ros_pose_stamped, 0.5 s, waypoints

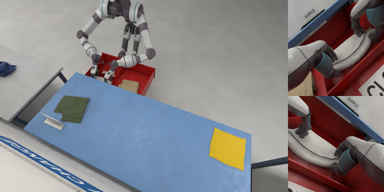R 762 -136 642, 9 -1 -100, 99 -5 9, 43, tips 22 26 153, 30 90 155, 6 90 154. L 768 54 640, 8 -3 -100, -95 31 -9, 41, tips 21 -28 153, 30 -89 155, 6 -89 155. Base. Camera 1646 872 2011, -50 -20 -84, -35 94 -2
right_pose: {position: {x: 0.7616, y: -0.1357, z: 0.6418}, orientation: {x: 0.724, y: 0.689, z: 0.031, w: 0.035}}
right_gripper: {position: 0.0435}
right_thumb: {thumb_x: 0.0216, thumb_y: 0.0263, thumb_z: 0.1532}
right_index: {index_x: 0.0301, index_y: 0.0901, index_z: 0.1547}
right_middle: {middle_x: 0.0056, middle_y: 0.0902, middle_z: 0.1543}
left_pose: {position: {x: 0.7678, y: 0.0535, z: 0.6397}, orientation: {x: -0.584, y: 0.810, z: -0.035, w: 0.025}}
left_gripper: {position: 0.0411}
left_thumb: {thumb_x: 0.0212, thumb_y: -0.0276, thumb_z: 0.1534}
left_index: {index_x: 0.0297, index_y: -0.0890, index_z: 0.1549}
left_middle: {middle_x: 0.0058, middle_y: -0.0892, middle_z: 0.1547}
base: {forward: 0.0000, left: 0.0000, turn_left: 0.000}

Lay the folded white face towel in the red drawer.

right_pose: {position: {x: 0.7742, y: -0.1362, z: 0.6935}, orientation: {x: 0.723, y: 0.688, z: 0.046, w: 0.051}}
right_gripper: {position: 0.0481}
right_thumb: {thumb_x: 0.0218, thumb_y: 0.0242, thumb_z: 0.1532}
right_index: {index_x: 0.0301, index_y: 0.0918, index_z: 0.1547}
right_middle: {middle_x: 0.0056, middle_y: 0.0921, middle_z: 0.1543}
left_pose: {position: {x: 0.7795, y: 0.0496, z: 0.6912}, orientation: {x: -0.584, y: 0.809, z: -0.052, w: 0.039}}
left_gripper: {position: 0.0479}
left_thumb: {thumb_x: 0.0212, thumb_y: -0.0245, thumb_z: 0.1534}
left_index: {index_x: 0.0297, index_y: -0.0918, index_z: 0.1549}
left_middle: {middle_x: 0.0057, middle_y: -0.0921, middle_z: 0.1547}
